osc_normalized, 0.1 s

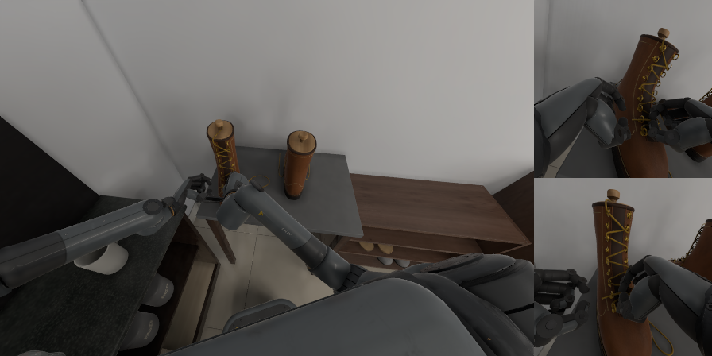R 557 9 102, 52 30 -80, 75 -60 27, 0, tips 17 38 108, 24 52 110, 6 45 65, -13 42 58. L 567 72 99, 10 -89 -44, -99 -6 -9, 4, tips 17 -32 108, 25 -60 109, 6 -44 75, -13 -40 67. Base. Camera 125 -20 629, 62 -17 -76, -27 -96 0

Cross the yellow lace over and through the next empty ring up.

[0.000, 0.000, 0.000, 0.000, 0.000, 0.000, 1.00, 0.000, 0.000, 0.000, 0.000, 0.000, 0.000, 0.000, 0.000, 0.000, 0.000, 0.000, 0.000, -0.002, -0.018, -0.001, 0.021, -0.027, -0.028, 0.97, 0.000, -0.006, 0.000, 0.000, 0.000, 0.000, 0.000, 0.000, 0.000, 0.000, 0.000, 0.000, 0.000, 0.000, 0.000]
